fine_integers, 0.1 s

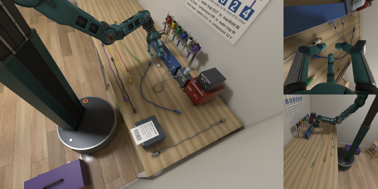R 544 291 856, 41 -61 -68, -42 -79 45, 30, tips 0 -23 153, 20 12 153, -20 12 152. Base. Camera 441 -419 1432, 3 55 -84, 99 9 9
54367,29050,85589,24102,-3817,7315,2991,0,-2307,15259,2013,1162,15268,-2030,1172,15239,0,0,0

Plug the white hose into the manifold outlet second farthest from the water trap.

54673,31580,82872,24251,-4884,7988,3040,0,-2313,15258,2008,1148,15272,-2085,1168,15299,-1,0,2
